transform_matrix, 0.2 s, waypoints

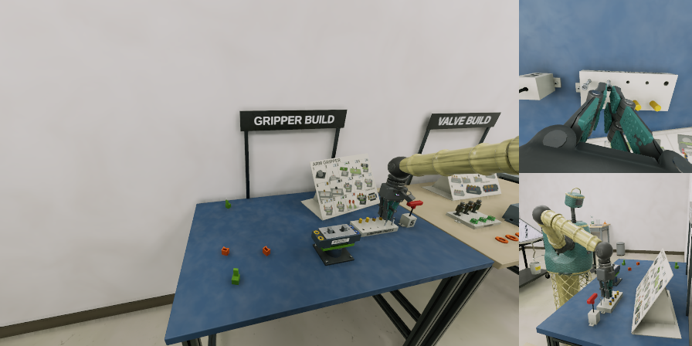R 785 -603 76, -1 0 -100, 9 100 0, 9. Base. Camera 143 -4 559, 92 -3 -39, -3 -100 0
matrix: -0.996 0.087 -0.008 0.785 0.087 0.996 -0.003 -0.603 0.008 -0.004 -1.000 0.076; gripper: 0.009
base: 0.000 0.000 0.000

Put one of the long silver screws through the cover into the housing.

matrix: -0.996 0.086 -0.007 0.783 0.086 0.996 -0.003 -0.603 0.007 -0.004 -1.000 0.076; gripper: 0.000
